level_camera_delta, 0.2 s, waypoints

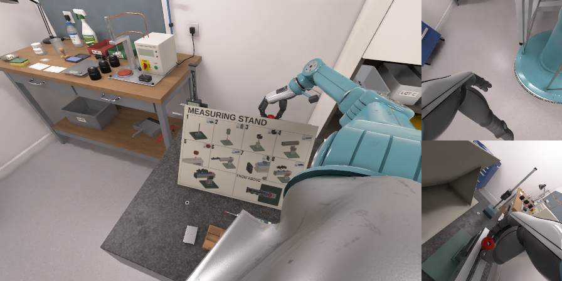R 243 473 609, -1 100 0, -96 -1 26, 29, tips 15 24 125, 20 70 126, 4 67 125. L -198 895 -342, 35 88 -32, 66 -47 -59, 96, tips 15 12 123, 21 -106 124, 4 -106 125. Base. Head -48 45. Camera 1477, 0 71 71, 100 0 0

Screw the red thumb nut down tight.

R501501498500513499484t500507498i501496499m500501499 L500500500 B500500500 E499501
